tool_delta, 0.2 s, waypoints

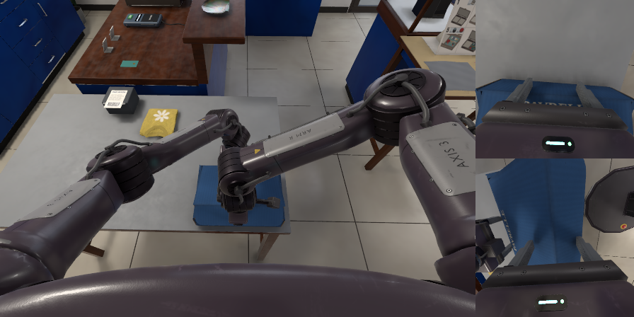R 2 649 244, 1 97 25, -1 25 -97, 86. L -3 727 436, 1 98 17, 100 0 -2, 90. Base. Head 0 57. Camera 791, 0 84 54, 100 0 0

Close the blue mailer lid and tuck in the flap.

R500497504505500500499 L500500500500500500500 B500500500
